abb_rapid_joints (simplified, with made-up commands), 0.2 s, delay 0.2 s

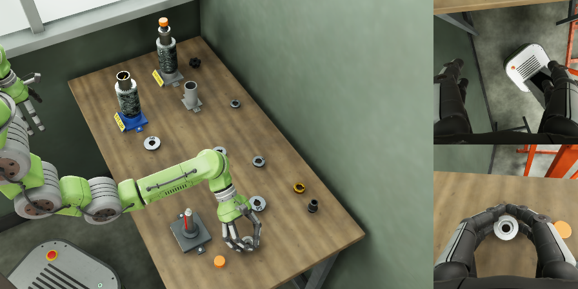R joints 40 7 26 65 102 102 -48, 347 -655 810, -32 -67 -67, -90 43 0, 0, tips 19 -6 146, 18 6 147, -18 28 146, -18 -28 146. L joints -1 -56 85 89 72 -146 115, 362 140 899, 8 -21 -97, -64 -76 11, 126, tips 18 74 147, 18 -74 147, -18 -74 147, -18 74 147. Torso joints 672. Camera -156 -838 1934, 54 31 -79, 50 -87 0
T_ROB_R: MoveAbsJ [39.8,7.0,26.2,65.0,101.9,102.3,-47.8], v10, fine, tool0;
T_ROB_R: g_MoveTo 0.0;
T_ROB_R: Set_thumb [18.7,-5.8,146.3];
T_ROB_R: Set_index [18.4,6.4,146.5];
T_ROB_R: Set_middle [-18.4,27.6,146.2];
T_ROB_R: Set_ring [-18.4,-27.6,146.3];
T_ROB_L: MoveAbsJ [-1.1,-56.4,85.0,89.0,71.6,-146.3,115.5], v10, fine, tool0;
T_ROB_L: g_MoveTo 126.1;
T_ROB_L: Set_thumb [18.4,74.0,146.6];
T_ROB_L: Set_index [18.4,-74.1,146.5];
T_ROB_L: Set_middle [-18.4,-74.1,146.5];
T_ROB_L: Set_ring [-18.4,74.1,146.5];
Set_torso [672.2];

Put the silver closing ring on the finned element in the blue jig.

T_ROB_R: MoveAbsJ [39.4,5.7,28.8,66.8,100.7,105.3,-51.5], v80, fine, tool0;
T_ROB_R: g_MoveTo 0.2;
T_ROB_R: Set_thumb [18.7,-2.3,144.7];
T_ROB_R: Set_index [18.4,1.4,144.5];
T_ROB_R: Set_middle [-18.4,23.7,145.3];
T_ROB_R: Set_ring [-18.4,-22.9,145.6];
T_ROB_L: MoveAbsJ [-1.0,-56.4,85.0,89.0,71.7,-146.3,115.4], v10, fine, tool0;
